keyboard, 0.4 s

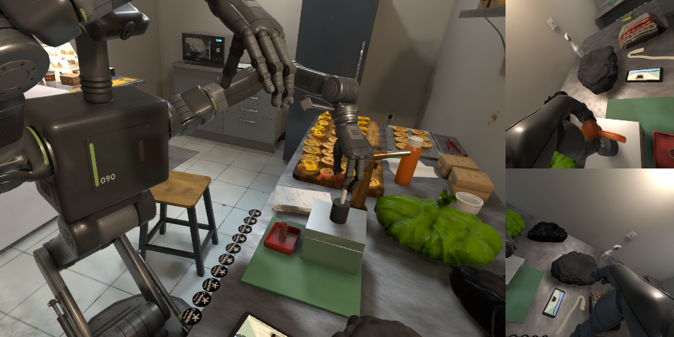R 9 105 466, 0 100 0, 78 0 -62, 96, tips 15 -12 123, 21 106 124, 4 106 125, -13 107 122, -28 104 102. L 247 356 652, 0 100 0, -30 0 95, 25, tips 15 -26 125, 24 -65 126, 6 -66 125, -10 -43 56, -22 -42 51. Base. Camera 606, 3 46 89, 100 -7 0

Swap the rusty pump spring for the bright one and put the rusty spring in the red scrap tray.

L> d13 f8 w9 q1 x15
